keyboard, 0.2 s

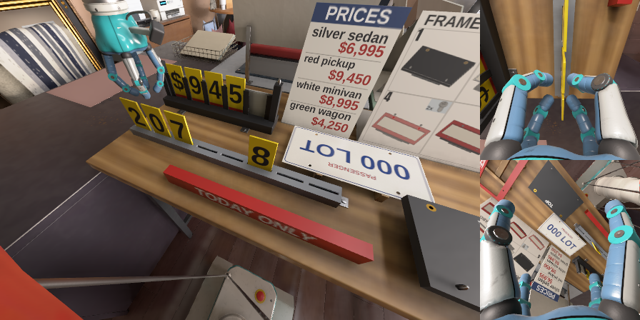R 376 -173 32, 0 100 0, -91 0 41, 126, tips 0 -73 123, 72 0 123, 0 72 123, -72 0 123. L -211 171 351, 0 100 0, 37 0 -93, 28, tips 0 21 123, 21 0 123, 0 -21 123, -21 0 123. Base. Head 24 50. Camera 323, 0 77 64, 100 0 0

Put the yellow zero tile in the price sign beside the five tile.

L> a5 f12 s3
